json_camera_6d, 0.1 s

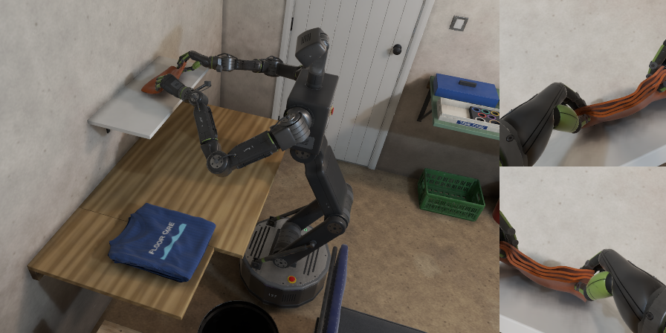R -325 -465 1945, -84 48 24, -54 -75 -38, 5, tips 16 35 125, 22 56 126, 3 55 126, -12 50 122, -28 49 109. L -379 -355 1812, -62 4 78, 53 75 39, 5, tips 16 -39 124, 21 -59 126, 2 -58 126, -12 -53 122, -27 -53 109. Base. Camera 1327, 7 -76 -65
{"right": {"position": [-0.325, -0.465, 1.945], "rotation": [-0.001, 0.455, -0.891, -0.536, -0.752, -0.383], "gripper": 0.005, "thumb": [0.016, 0.035, 0.125], "index": [0.022, 0.056, 0.126], "middle": [0.003, 0.055, 0.126], "ring": [-0.012, 0.050, 0.122], "little": [-0.028, 0.049, 0.109]}, "left": {"position": [-0.379, -0.355, 1.812], "rotation": [0.571, -0.661, 0.486, 0.534, 0.749, 0.391], "gripper": 0.005, "thumb": [0.016, -0.039, 0.124], "index": [0.021, -0.059, 0.126], "middle": [0.002, -0.058, 0.126], "ring": [-0.012, -0.053, 0.122], "little": [-0.027, -0.053, 0.109]}, "base": [0.000, 0.000, 0.000]}

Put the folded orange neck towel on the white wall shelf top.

{"right": {"position": [-0.320, -0.462, 1.945], "rotation": [-0.001, 0.455, -0.891, -0.536, -0.752, -0.383], "gripper": 0.000, "thumb": [0.022, 0.081, 0.098], "index": [0.018, 0.029, 0.112], "middle": [0.005, 0.041, 0.118], "ring": [-0.011, 0.044, 0.119], "little": [-0.028, 0.050, 0.109]}, "left": {"position": [-0.374, -0.352, 1.812], "rotation": [0.572, -0.661, 0.486, 0.535, 0.749, 0.391], "gripper": 0.000, "thumb": [0.021, -0.081, 0.098], "index": [0.020, -0.033, 0.114], "middle": [0.004, -0.043, 0.119], "ring": [-0.012, -0.051, 0.121], "little": [-0.027, -0.053, 0.109]}, "base": [0.000, 0.000, 0.000]}
